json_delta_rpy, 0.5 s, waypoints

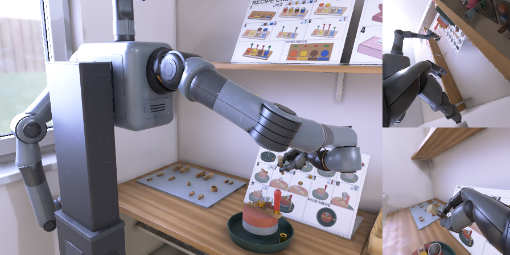R 415 -364 243, -24 74 -63, 79 52 32, 0, tips 16 34 123, 24 54 124, 6 45 63, -14 43 56. L 91 265 114, 88 34 32, -28 93 -22, 96, tips 17 13 122, 29 -106 123, 6 -107 125, -18 -107 121. Base. Camera -547 -792 614, 73 64 -23, 66 -75 0

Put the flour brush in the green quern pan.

{"right": {"position": {"x": -24.4, "y": -78.7, "z": -30.1}, "rotation": {"roll": -0.6, "pitch": 21.8, "yaw": -23.9}, "thumb": {"thumb_x": 5.7, "thumb_y": 18.4, "thumb_z": -6.2}, "index": {"index_x": -1.0, "index_y": -17.2, "index_z": -8.1}, "middle": {"middle_x": 0.0, "middle_y": 0.0, "middle_z": -0.1}, "ring": {"ring_x": 0.2, "ring_y": -0.4, "ring_z": 0.2}}, "left": {"position": {"x": -0.3, "y": 0.1, "z": 0.1}, "index": {"index_x": 0.0, "index_y": 0.1, "index_z": 0.0}, "middle": {"middle_x": 0.0, "middle_y": 0.1, "middle_z": 0.0}}}
